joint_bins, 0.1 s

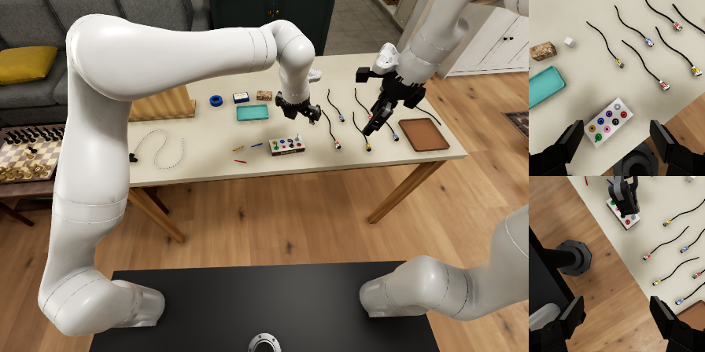R joints -26 9 -28 93 -3 73 59, 451 -300 277, 10 13 -99, 87 -49 2, 85. L joints 33 43 -22 65 27 52 152, 591 -137 172, 37 -22 -90, -52 -85 -1, 85. Camera 14 -2 693, 54 -2 -84, -3 -100 0

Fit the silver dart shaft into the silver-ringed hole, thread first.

done
